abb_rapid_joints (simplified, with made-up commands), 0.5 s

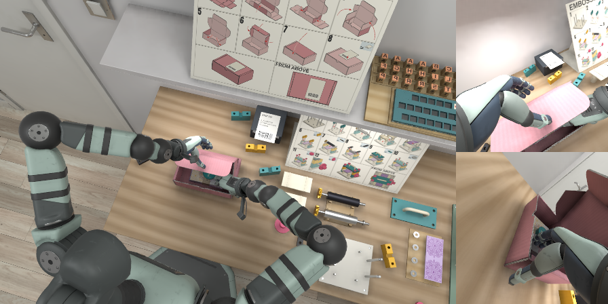R joints 101 36 48 108 14 -6 -100, 437 -59 818, 3 6 -100, 17 98 6, 77, tips 13 -6 105, 17 84 106, 4 83 105, -10 85 102. L joints 128 29 55 121 39 11 20, 474 28 981, -9 -53 -85, -97 -14 19, 61, tips 14 -5 105, 18 -78 105, 3 -78 105, -10 -79 102. Torso joints 712. Base. Camera 174 -190 1980, 32 15 -94, 38 -92 -1
T_ROB_R: MoveAbsJ [101.2,35.6,48.5,107.8,14.2,-5.7,-100.3], v10, fine, tool0;
T_ROB_R: g_MoveTo 76.6;
T_ROB_R: Set_thumb [12.6,-6.0,104.6];
T_ROB_R: Set_index [17.2,83.8,105.9];
T_ROB_R: Set_middle [3.5,82.6,105.5];
T_ROB_R: Set_ring [-10.4,85.3,102.0];
T_ROB_L: MoveAbsJ [128.0,28.5,54.6,121.0,38.8,11.1,20.4], v10, fine, tool0;
T_ROB_L: g_MoveTo 60.5;
T_ROB_L: Set_thumb [14.1,-5.0,104.9];
T_ROB_L: Set_index [17.6,-78.3,105.1];
T_ROB_L: Set_middle [3.1,-78.0,104.9];
T_ROB_L: Set_ring [-10.4,-78.6,102.3];
Set_torso [711.6];
Set_base [0.0,0.0,0.0];

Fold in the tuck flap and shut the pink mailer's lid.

T_ROB_R: MoveAbsJ [101.0,33.3,47.8,106.0,16.7,-6.6,-99.0], v20, fine, tool0;
T_ROB_R: g_MoveTo 75.4;
T_ROB_R: Set_thumb [12.6,-6.1,104.7];
T_ROB_R: Set_index [17.2,84.2,105.4];
T_ROB_R: Set_middle [4.7,79.8,108.5];
T_ROB_R: Set_ring [-10.3,86.0,102.0];
T_ROB_L: MoveAbsJ [121.9,27.2,52.5,121.4,36.3,20.1,17.8], v100, fine, tool0;
T_ROB_L: g_MoveTo 70.3;
T_ROB_L: Set_thumb [11.6,4.4,103.9];
T_ROB_L: Set_index [17.5,-77.7,104.9];
T_ROB_L: Set_middle [3.3,-77.6,104.9];
T_ROB_L: Set_ring [-10.4,-77.9,102.2];
Set_torso [709.8];
Set_base [0.0,0.1,0.0];
